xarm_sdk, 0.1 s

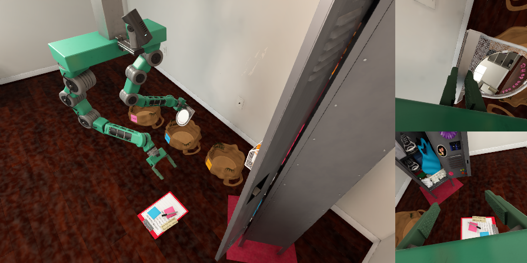R 520 -86 562, 81 9 -58, 11 -99 0, 104. L 37 558 420, 9 78 -62, -6 -62 -78, 16. Base. Camera 1136 -590 1709, -45 54 -71, 72 69 7
right.set_servo_cartesian([520.0, -85.9, 562.5, 179.7, -54.9, 6.4])
right.set_gripper_position(850)
left.set_servo_cartesian([37.2, 558.5, 420.0, -128.6, -0.5, -6.2])
left.set_gripper_position(133)
base.move(0.0, 0.0, 0.0)

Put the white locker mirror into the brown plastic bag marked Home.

right.set_servo_cartesian([520.1, -85.4, 562.1, 179.7, -54.9, 6.4])
left.set_servo_cartesian([36.9, 557.6, 380.3, -130.4, -0.3, -6.2])
left.set_gripper_position(2)
base.move(0.1, 0.0, 0.0)
